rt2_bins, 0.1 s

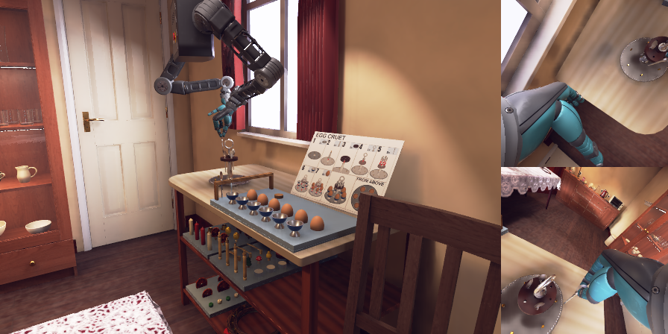R 119 8 235, 0 0 -100, -99 -12 0, 0, tips 15 39 124, 16 54 126, 6 45 62, -10 43 56. L 143 241 284, -70 11 -71, -71 5 70, 96, tips 15 12 123, 21 -106 124, 4 -106 125, -13 -107 122. Base. Camera -224 -1690 436, 27 94 -21, 96 -28 -1

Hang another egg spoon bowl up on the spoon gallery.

0 129 121 128 128 128 128 255 128 128 128 128 128 128 128 128 128 128 128 128 128 128 128 128 128 128 0 128 128 128 128 128 128 128 128 128 128 128 128 128 128 128
